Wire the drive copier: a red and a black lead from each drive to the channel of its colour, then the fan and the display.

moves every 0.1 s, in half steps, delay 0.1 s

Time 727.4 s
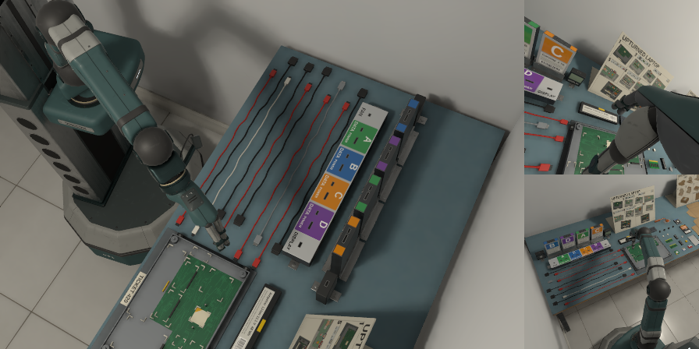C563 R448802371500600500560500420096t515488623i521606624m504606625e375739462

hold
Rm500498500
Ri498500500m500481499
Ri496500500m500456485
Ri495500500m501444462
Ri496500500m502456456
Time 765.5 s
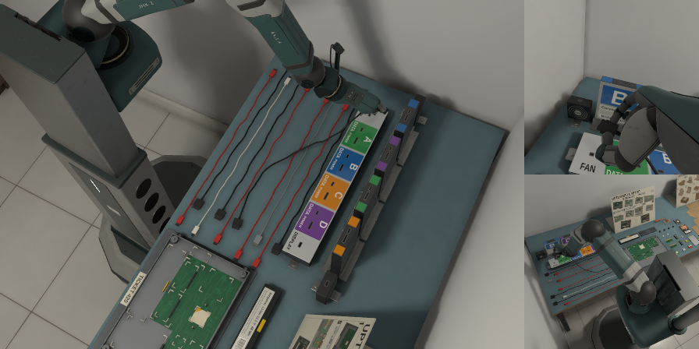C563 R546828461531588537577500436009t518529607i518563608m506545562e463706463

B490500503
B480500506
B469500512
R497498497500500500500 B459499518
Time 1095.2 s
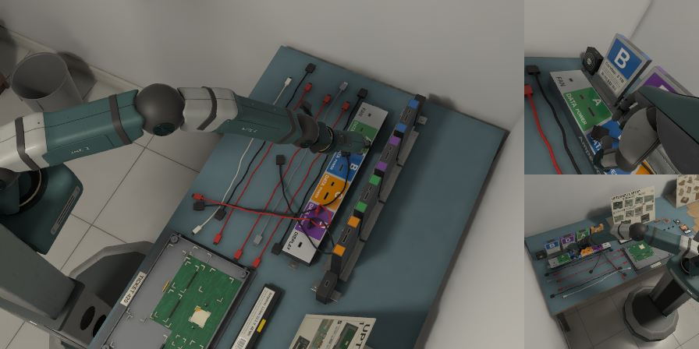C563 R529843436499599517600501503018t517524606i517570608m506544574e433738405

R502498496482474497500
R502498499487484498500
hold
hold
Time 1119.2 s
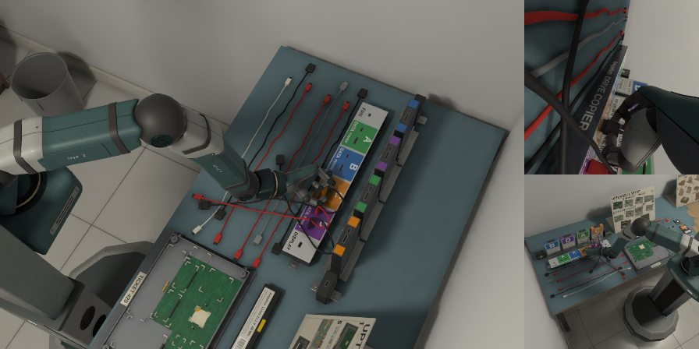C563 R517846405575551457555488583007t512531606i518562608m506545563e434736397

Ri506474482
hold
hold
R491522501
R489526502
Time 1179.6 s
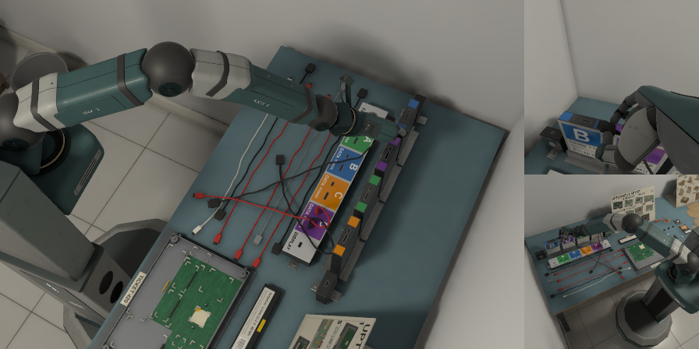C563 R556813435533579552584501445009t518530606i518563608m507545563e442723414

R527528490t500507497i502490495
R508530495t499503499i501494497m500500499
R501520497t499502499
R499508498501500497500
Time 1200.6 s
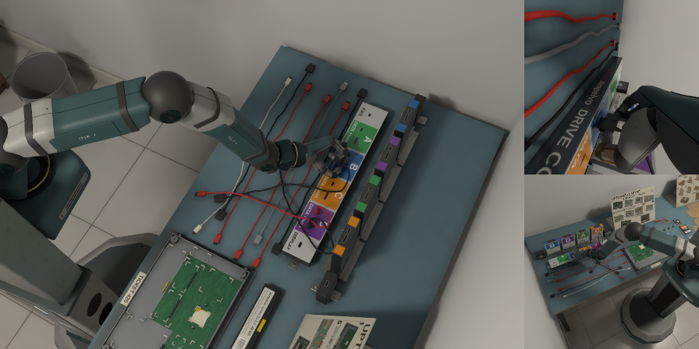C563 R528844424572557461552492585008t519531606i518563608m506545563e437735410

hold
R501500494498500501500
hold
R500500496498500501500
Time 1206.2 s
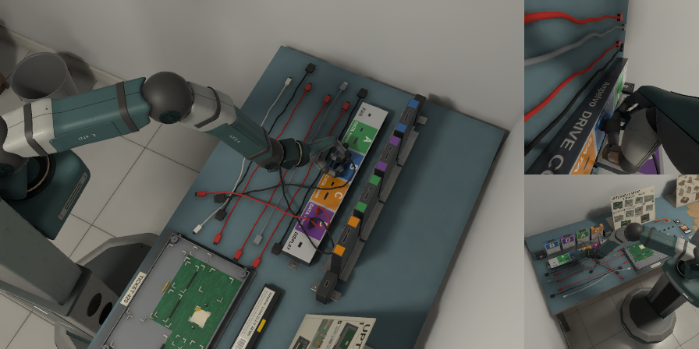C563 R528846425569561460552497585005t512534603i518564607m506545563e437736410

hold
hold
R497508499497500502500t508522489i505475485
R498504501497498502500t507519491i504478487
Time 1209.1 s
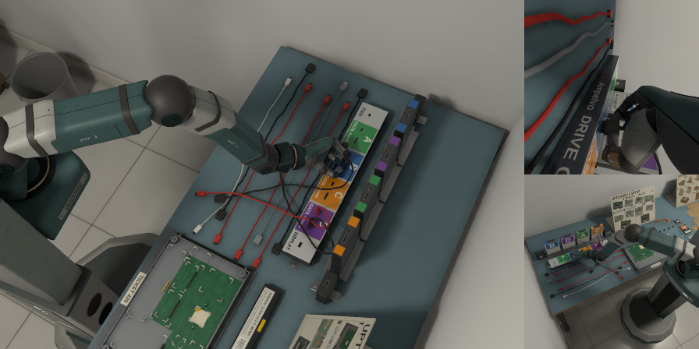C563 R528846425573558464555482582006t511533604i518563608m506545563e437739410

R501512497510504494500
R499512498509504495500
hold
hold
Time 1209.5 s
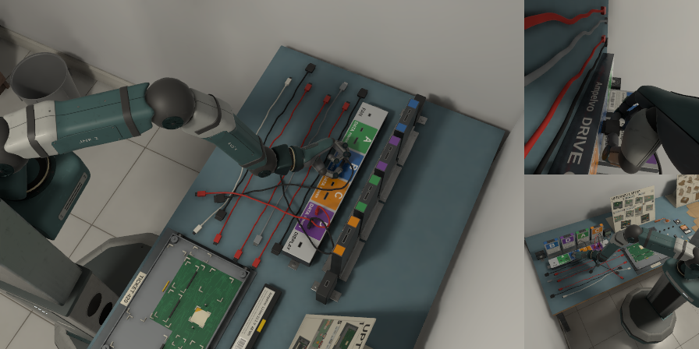C563 R528846425574558466556475579006t511533604i518563608m506545563e437741410

R501512497t508517492i504482490
R501514497t509524487i505476484
R498516497498500501500t509524486i506475483
R498518497
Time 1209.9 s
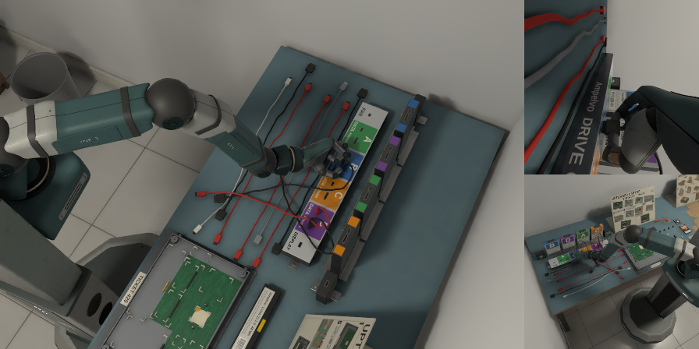C563 R528847425574558466556475579005t510533604i518563608m506545563e437741410

R497520495
R495522496498500501500
R495522496
hold
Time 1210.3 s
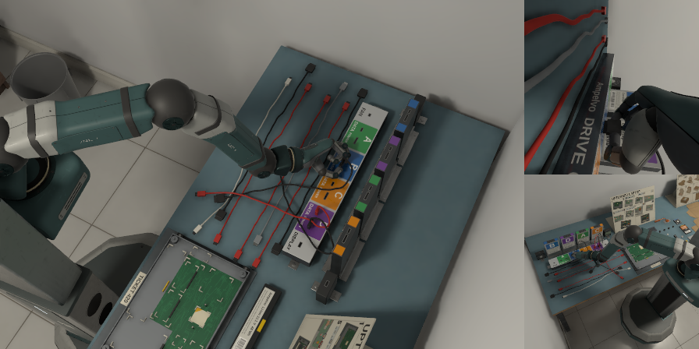C563 R528847425574557466555475579005t509535603i518563607m506545563e437742410

hold
R497524495
R495526496501502502500
R495528496503502501500
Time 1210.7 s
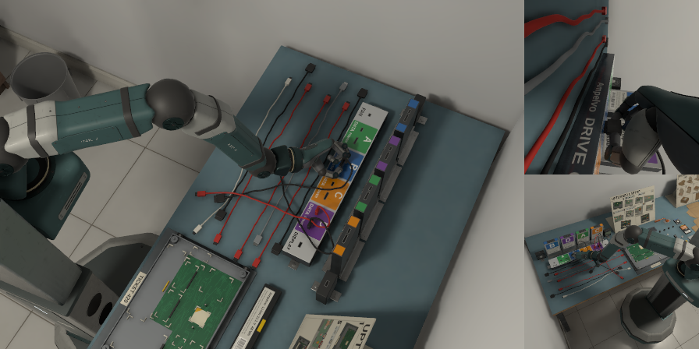C563 R528847425574557466556475579004t509535603i518564608m506545563e437742410

R494530494
R494530494
hold
hold
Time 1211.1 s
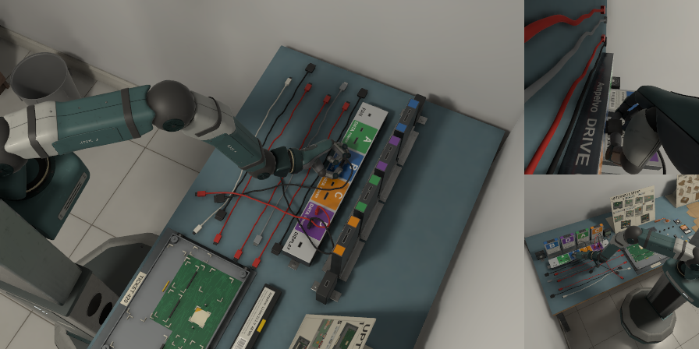C563 R528848425575557467556473578004t508536602i518564608m506545563e437743410

R493530497
hold
R494532494
R496532493
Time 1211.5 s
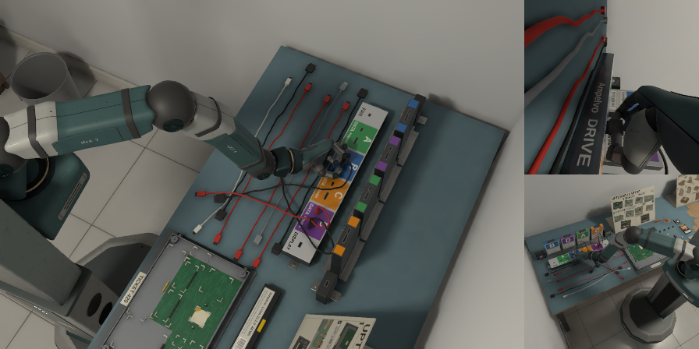C563 R528848425575558467556473578004t508536603i518564608m506545563e437743410

R494530494
R492530495
hold
hold
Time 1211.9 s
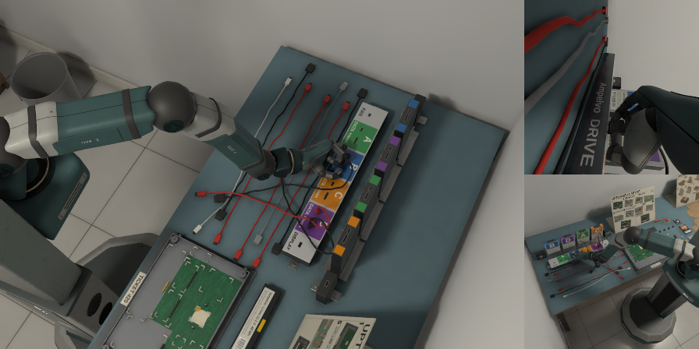C563 R528849425575558467556473578004t508536603i518564608m506546563e437744410

hold
hold
R495520496495500503500t512519491i505476486
R496512498490498506500t512517492i505477487
R498506501486496508500t511515494i504479489
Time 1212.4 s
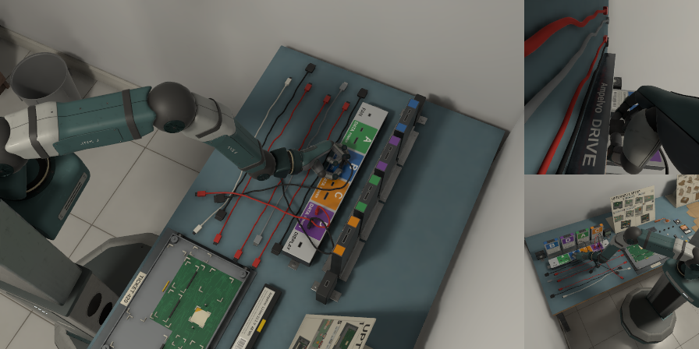C563 R528849425574558466556474579004t508535603i518564608m506545563e437743410

R501502502482494509500t510515493i504480489
R501500502482494509500t509515493
R501498502482492509500t508515493i503482490
R502496503485494507500
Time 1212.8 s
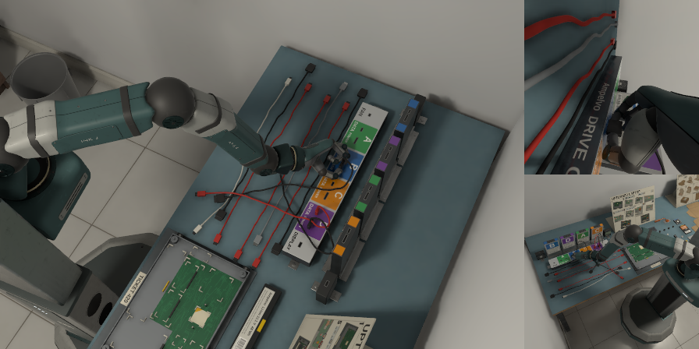C563 R528848425572558463554487583006t512533605i518563608m506545563e437739410

R502494503489496505500i503483491
R499496503t505516492
hold
Rt504516492
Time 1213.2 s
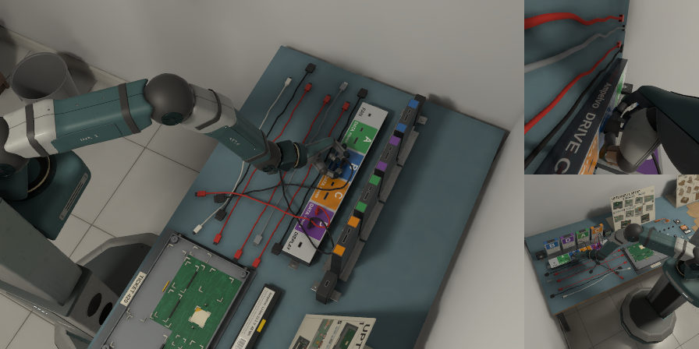C563 R528847425571558461552494585007t515532606i520563608m506545563e437738410

R499498503
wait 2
R501496502
R504494502498500501500
R504492502
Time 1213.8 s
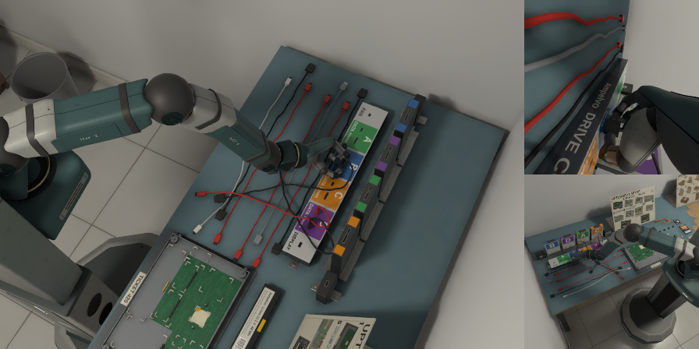C563 R528847425571558461551495586007t515531606i520562608m506545563e437737410

R502492503497498499500
hold
hold
R503494501t502516491i501485491
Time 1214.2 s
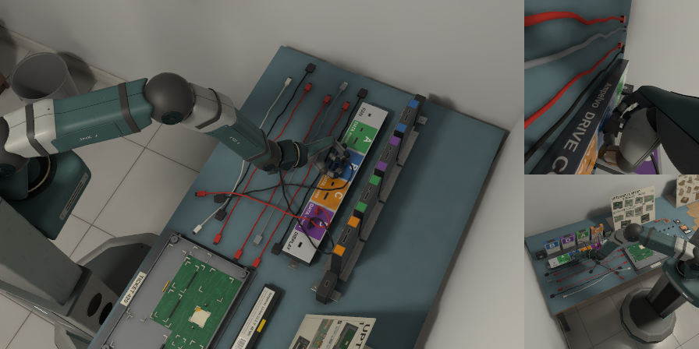C563 R528847425572558460551496586007t516531606i520562608m506545563e437737410

R502492499
hold
R504488500502502499500
hold
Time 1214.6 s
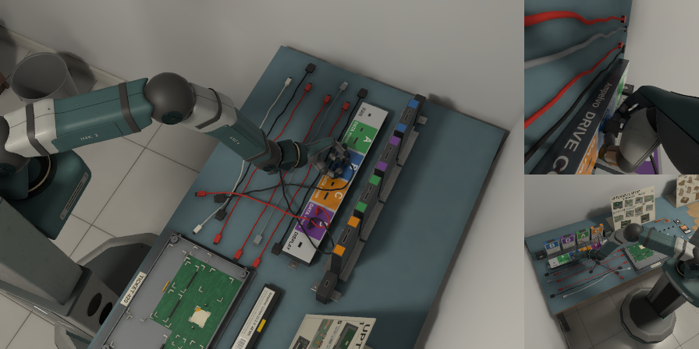C563 R528847425572558460551496586007t516531606i518562608m506545563e437737410

hold
hold
R501496502500500500500t501509496i502492496
R500500500t499500500i500499500
R500502500t500498500i500502500
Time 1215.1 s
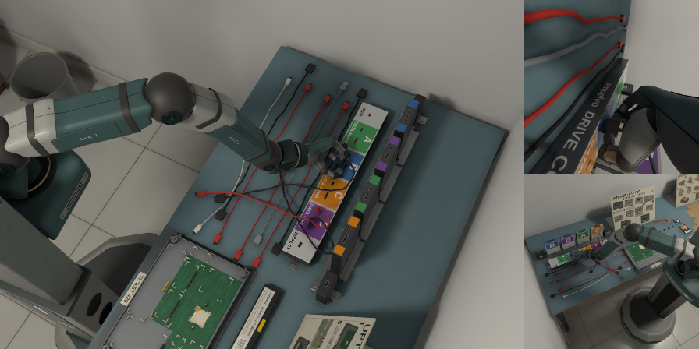C563 R528847425572557460551496586008t516531607i518563608m506545563e437737410

R500502500t500495501i499504499
Rt500494500i499505499m500499503
R500500500500500500500t501495499i499505499m500499505
Rt501499499i499502500m500500506
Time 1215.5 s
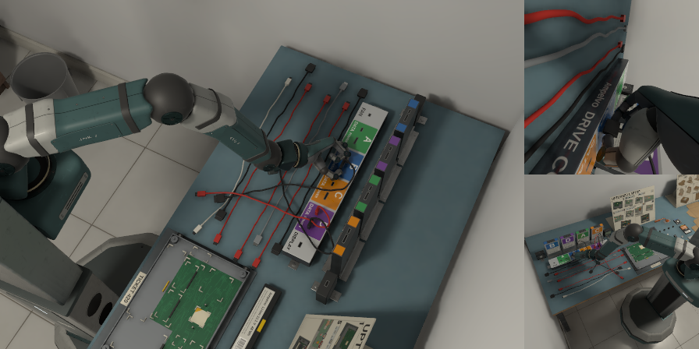C563 R528847425572557460551496586015t516526607i517567608m506545564e437738410

Rm500500506
Ri500499500m500500505
Rm500499505
R498500501t500498500i500502500
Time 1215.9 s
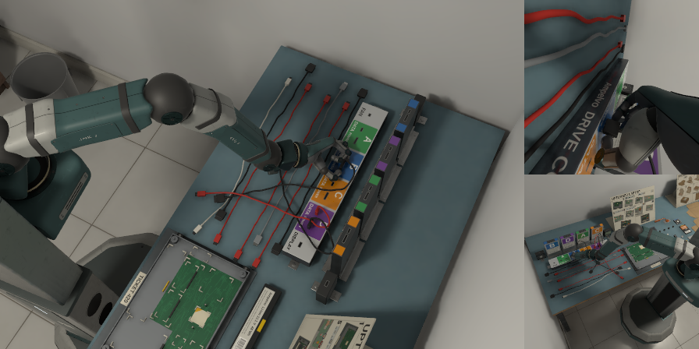C563 R528847425572557460551496586016t517525606i517568608m506544571e437737410

R491490505i500502500m500499503
R483478511500498500500m500500503
R472466515503498501500m500500501
R465456519503498501500
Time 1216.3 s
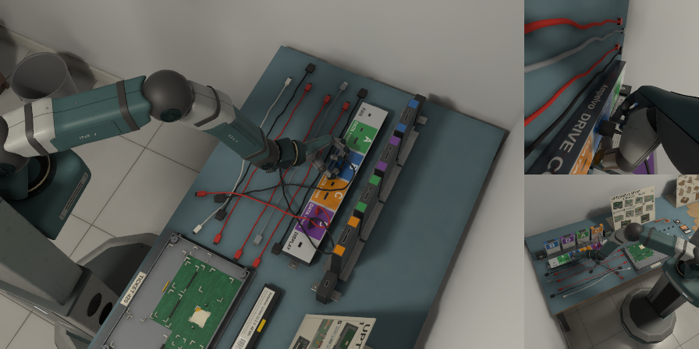C563 R526844427572557461550495586018t517524606i517570608m506543575e436732412

R455450523507498503500m500500499
R451450523513502506500
R457464517521508511500
R469480510526512512500
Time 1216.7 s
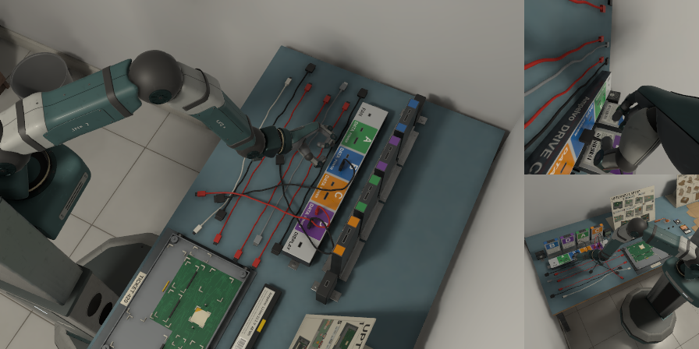C563 R516834432570562466550490586018t517523606i517570608m506543574e432719414

R477490505527514514500
R480494503527516514500
R482496502527516514500
R482498502527516514500
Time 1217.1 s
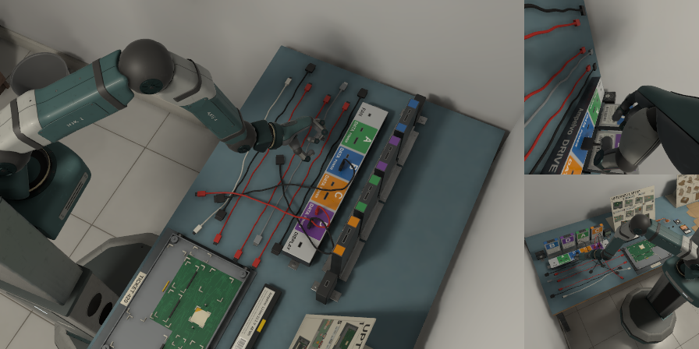C563 R511832433560575473561479577018t517523606i517570608m506543574e431715413

R485496502527516514500
R485496502527518514500
R482496502527518514500
R485496502523516511500
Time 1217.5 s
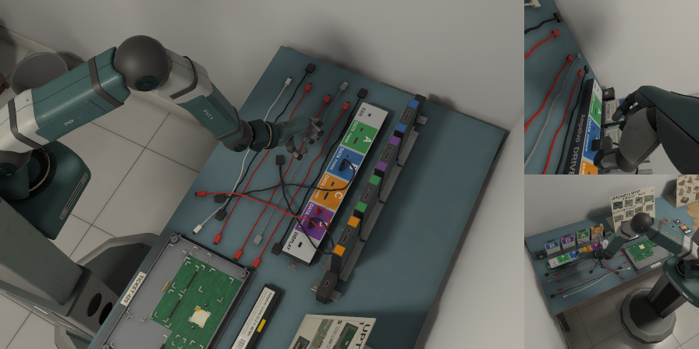C563 R507832434549585482572472563018t517523606i517570608m506543574e430712413

R491496501514510508500
hold
R498500501
hold
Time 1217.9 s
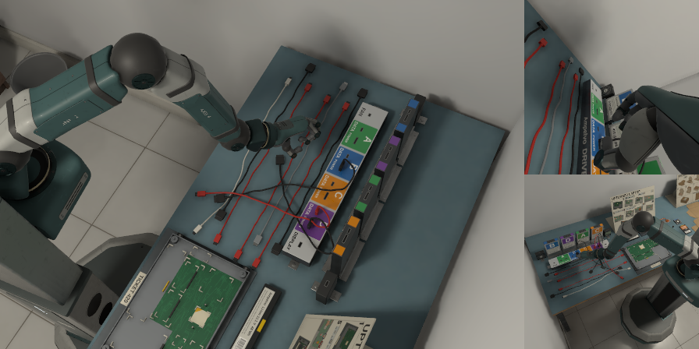C563 R505832434544589487577470556018t517523606i517570608m506543574e429711413

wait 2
B503500499
B510500497
B521500494
B532500490
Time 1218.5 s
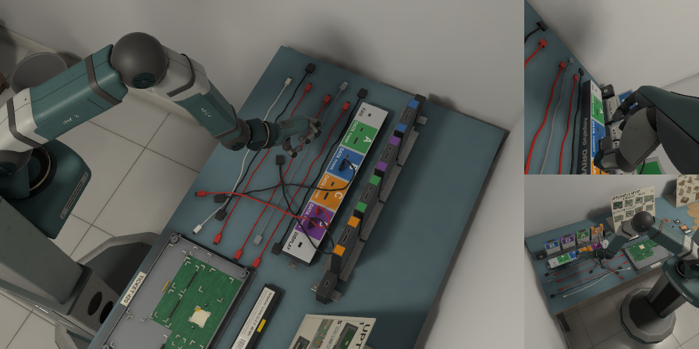C563 R506831436544589487577470555018t517523606i517570608m506543574e431711416

B542499487
B551499484
B558499483
B563499482
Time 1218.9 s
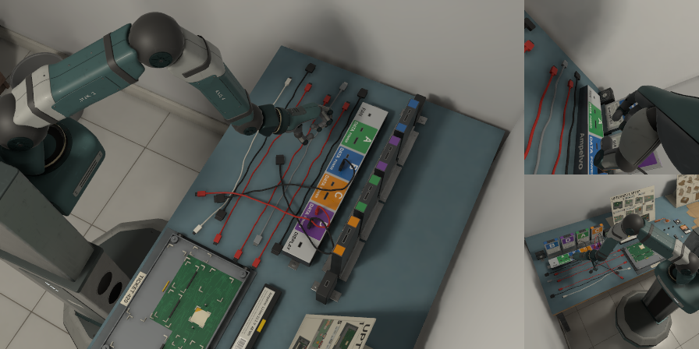C563 R516832447544589485580470552018t517523606i517570608m506543574e441711432

B566499480
R500500497 B568499480
B567499479
B564499480
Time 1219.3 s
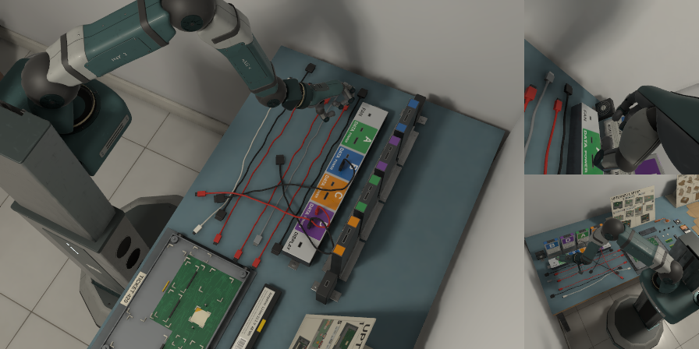C563 R531832463543589482583470548018t517523606i517570608m506543574e456711452

B560499482
R500498500 B554499484
B546499486
B537499489
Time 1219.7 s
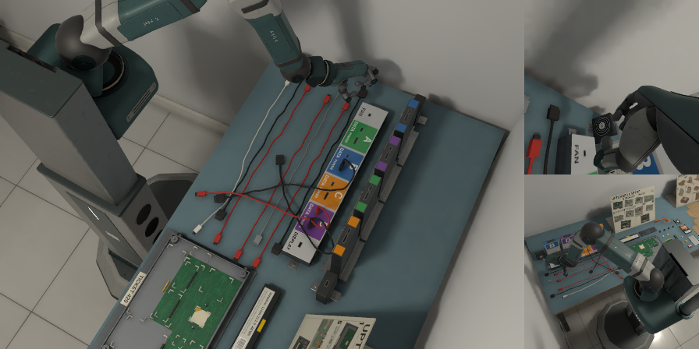C563 R545832476542589480585470543018t517523606i517570608m506543574e469711468

B526500493
B515500497
hold
hold
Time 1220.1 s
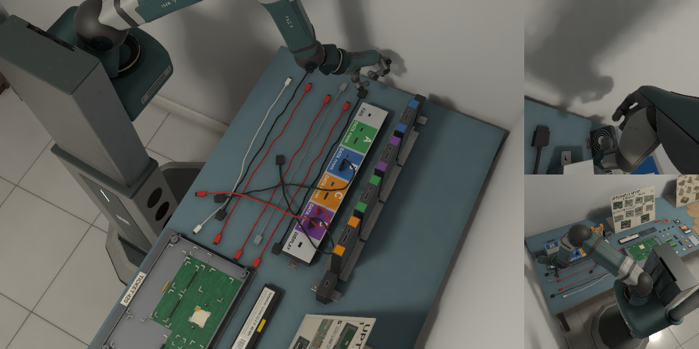C563 R551832481541589479586470542018t517523606i517570608m506543574e473711473

R499500499
hold
hold
hold
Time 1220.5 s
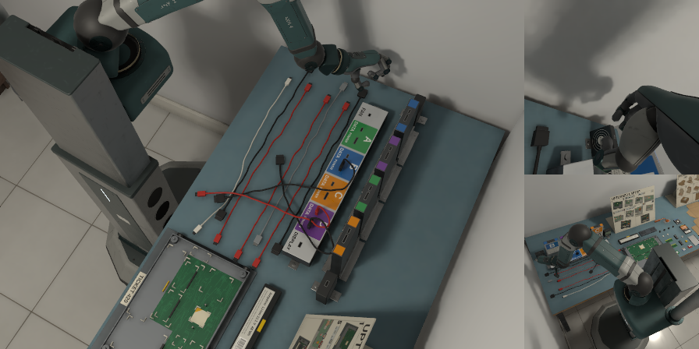C563 R551832481541589479586470541018t517523606i517570608m506543574e473711473

hold
R482512513514506504500
R463524528525512507500
R453528531529514509500
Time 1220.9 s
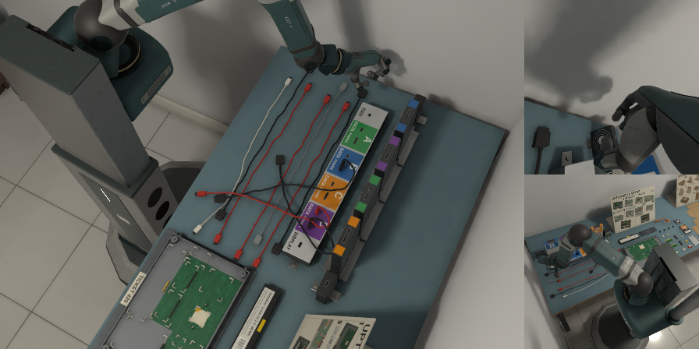C563 R548834483539591484588469537018t517523606i517570608m506543574e473711474

R453526531529516509500
R453524531531516510500
R454524530531516510500
R453522529529516509500
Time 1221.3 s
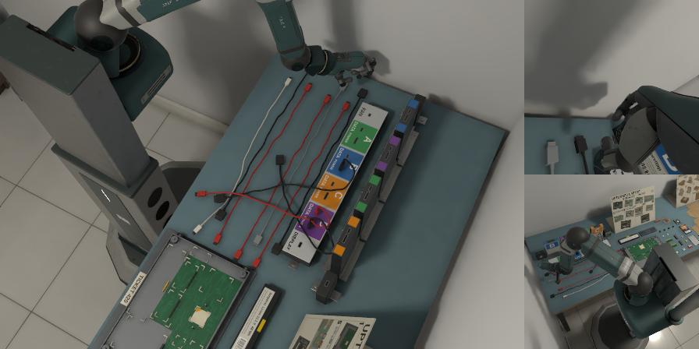C563 R538839490532595501593469519018t517523606i517570608m506543574e473713477

R452520527529516509500
R450520526529516511500
R452518524529516511500
R453516523529518511500
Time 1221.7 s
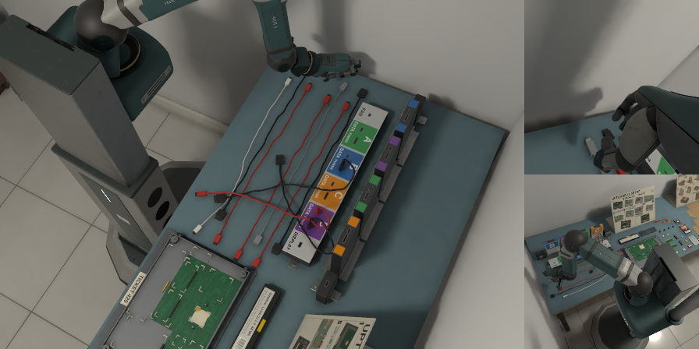C563 R528844496526595518596473501018t517523606i517570608m506543574e473715481

R452516522529518511500
R452514522526518511500
R451512520526516511500
R452510519526518511500
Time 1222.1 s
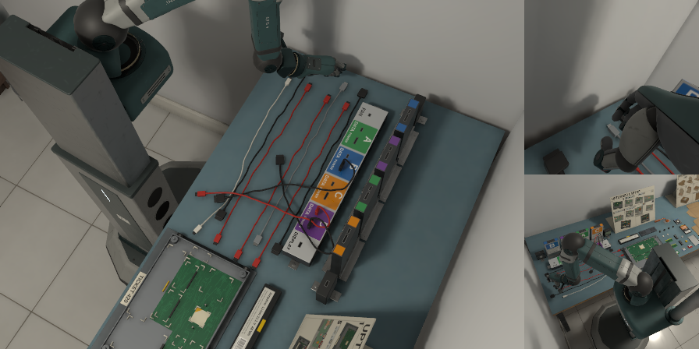C563 R517846501522591534597483484018t517523606i517570608m506543574e473717484

R452510516528520513500
R454508515528520513500
R455508513523518511500
R473504508514510506500
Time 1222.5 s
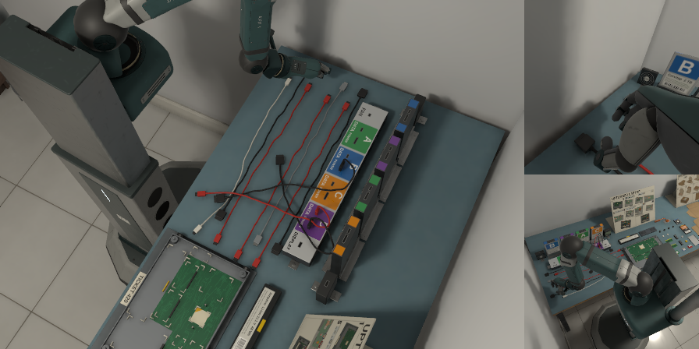C563 R507848505520585549595496468018t517523606i517570608m506543574e473719487

R490502504505504503500
hold
hold
R510524518506502497500
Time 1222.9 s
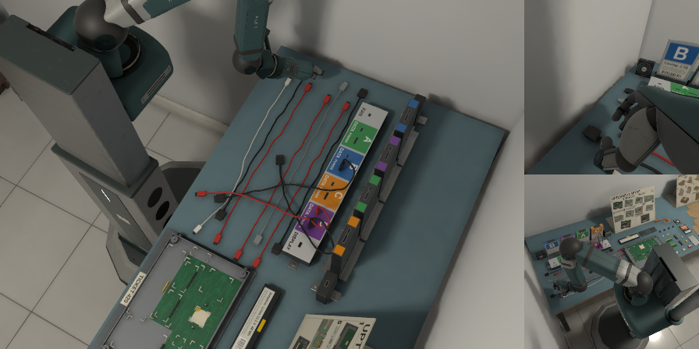C563 R505849506520583552594500465018t517523606i517570608m506543574e473719487

R518548532512502495500
R518552532512502495500
R513538523507500496500
R506518513
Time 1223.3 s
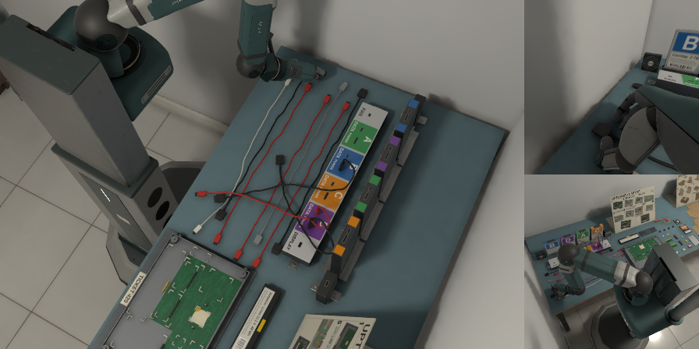C563 R508857511523579558593500464018t517523606i517570608m506543574e475731491

R501506504
hold
Rt500504501i500495500
hold
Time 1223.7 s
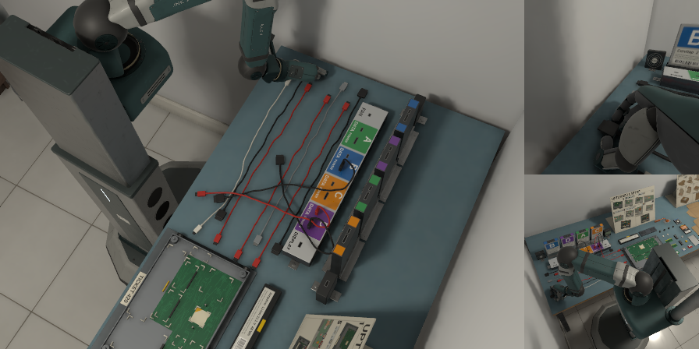C563 R509858513523578558593499464017t517524606i517570607m506543574e475731492

hold
Rt500503500i501495500
hold
Rt499502500i500496500
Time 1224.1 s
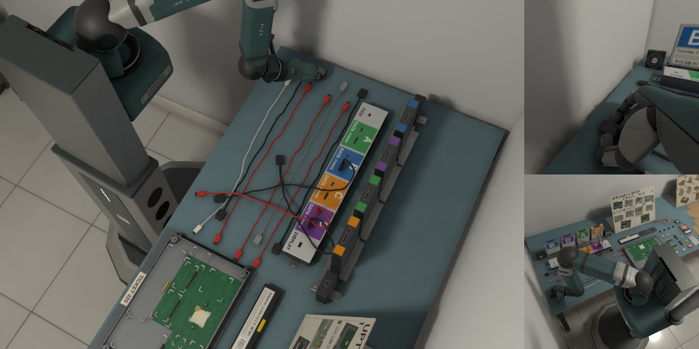C563 R509858513523578558593499464011t518527606i518564607m506543574e475731492

Rt499500500i500499500
Rt499504498i500495498m500500498
Rt500509497i502492496m500500497
Rt500510496i502491495m500500497
Rt500511496i502489495m500500497
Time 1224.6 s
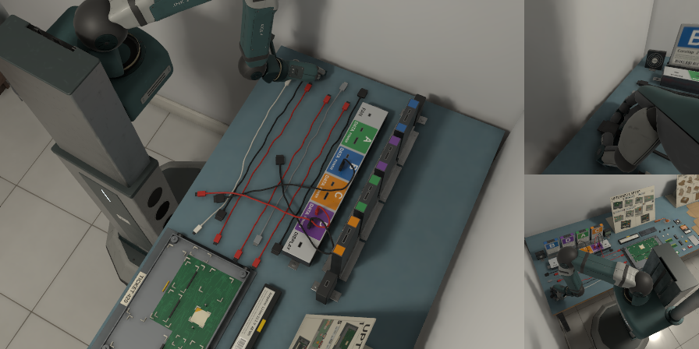C563 R509858513523578558593499464009t518529606i518563607m506543572e475731492

Rm500500497
Rm500500497
Rm500500497
hold
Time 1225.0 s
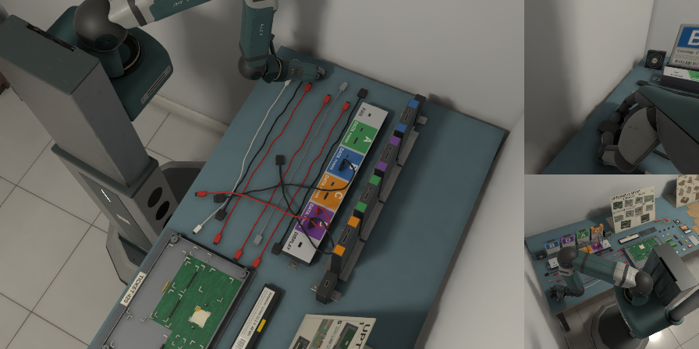C563 R509858513523578558593499464009t518529606i518563607m506543567e475731492

Rm500500497
hold
Rm500500497
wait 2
R500488497m500501499
R499472496
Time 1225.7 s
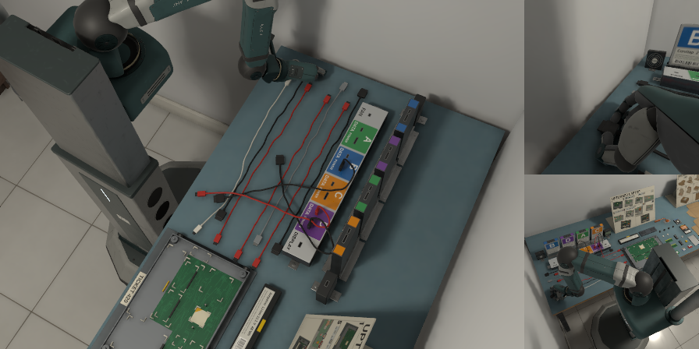C563 R509857513523578558593499464009t518530606i518563608m506544564e475730492

R497454494500502500500t501508496i502489495m500501499
R498440489t500505498i501493497m500501499
R507434472500506500500t500503498i501494497
R515434451500512500500
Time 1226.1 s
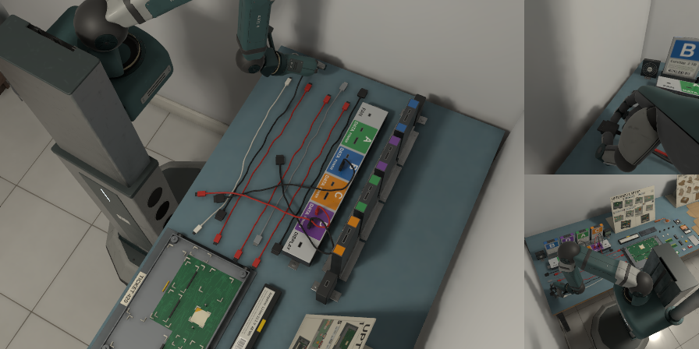C563 R509846509524578557592499462009t518530606i518563608m506545563e473719489

R521442433500516500500
R521450425500518500500
R520456420500520500500
R516460422500518500500
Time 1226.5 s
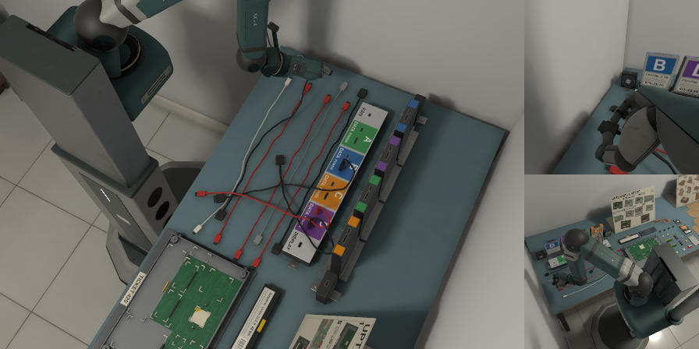C563 R513834494532578554587499450009t518530606i518564608m506545563e471707478

R510474448500512500500
hold
hold
hold
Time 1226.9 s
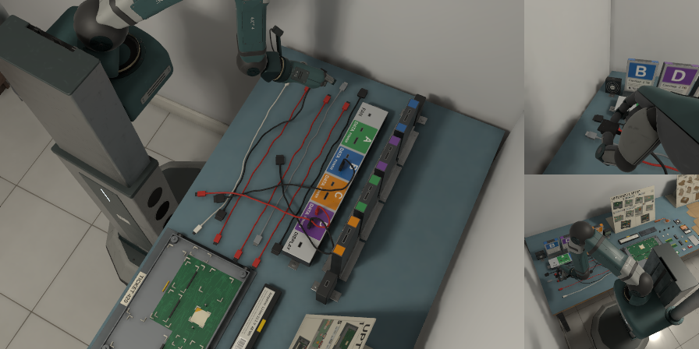C563 R515831488534578552584499445009t518530606i518564608m506545563e469704474

hold
hold
B498500500
B491500501
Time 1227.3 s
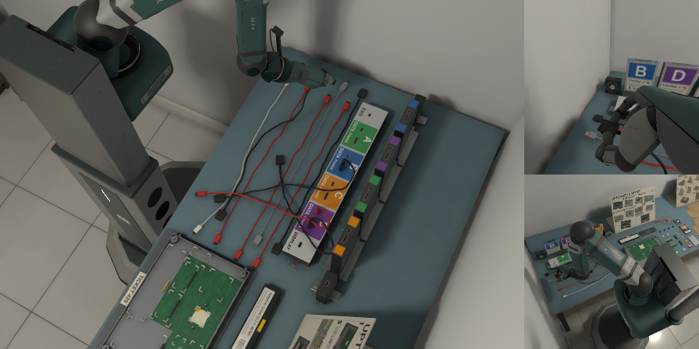C563 R515831488534578552584499445009t518530606i518564608m506545563e469704473

R499500499 B481500501
B471500502
B462500503
B454500504
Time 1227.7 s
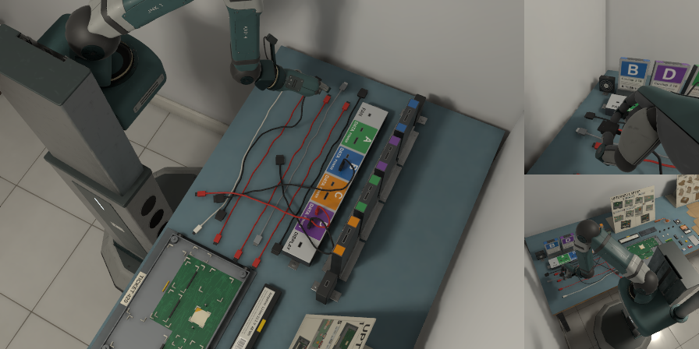C563 R509831478534578552584499446009t518530606i518564608m506545563e463704464

B446500505
B440500505
B435500505
B433499505
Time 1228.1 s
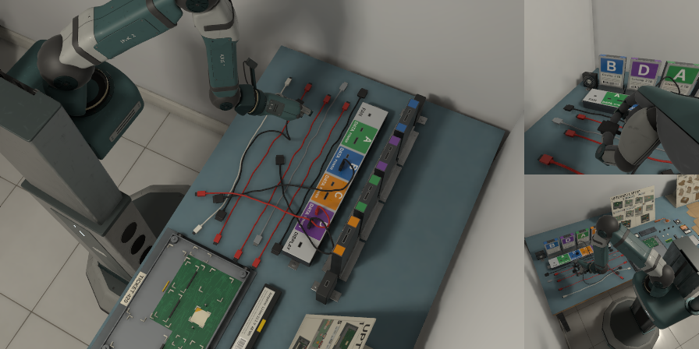C563 R495831459534578553585499447009t518530606i518564608m506545563e450704444

B431499505
B430500504
B431500503
B434500505
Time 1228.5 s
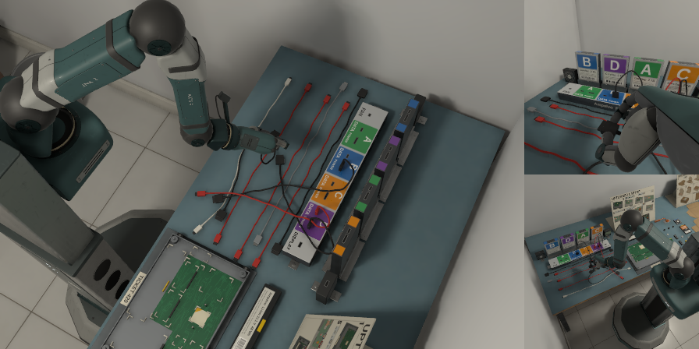C563 R479831435533578553585499448009t518530606i518564608m506545563e434704420

B438500505
B443500504
B450500504
B457500503
